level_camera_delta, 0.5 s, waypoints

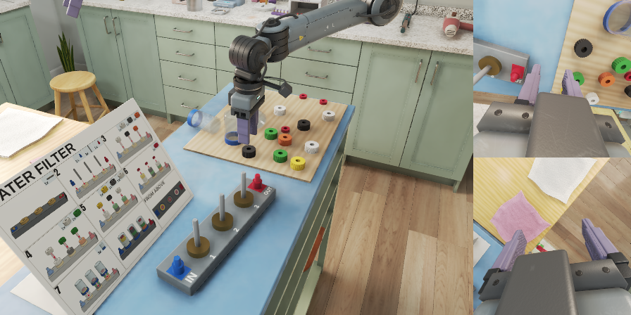R -470 285 1139, -44 88 -20, -42 0 91, 94. L 23 517 829, 0 100 0, 42 0 91, 38. Base. Camera 638, -1 58 82, 100 1 0

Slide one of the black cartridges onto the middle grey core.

R500500500 L506548573500500500516 B500500500
